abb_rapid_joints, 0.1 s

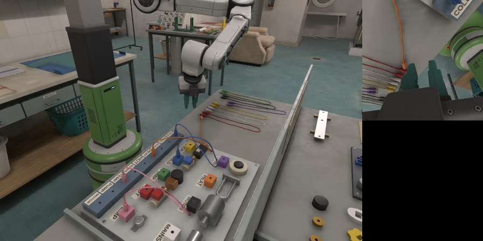R joints -27 87 116 115 -86 -80 -38, 601 -122 134, -18 21 -96, -77 -64 0, 22. Torso joints 565. Base. Camera 1000 -837 535, -45 73 -50, 85 52 -1
MoveAbsJ [-27.1,87.0,115.8,114.9,-86.2,-80.1,-38.1], vmax, fine, tool0;
g_MoveTo 21.6;
Set_torso [564.6];
Set_base [0.0,0.0,0.0];

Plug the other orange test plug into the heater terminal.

MoveAbsJ [-25.5,86.5,121.1,109.0,-88.3,-83.0,-29.5], vmax, fine, tool0;
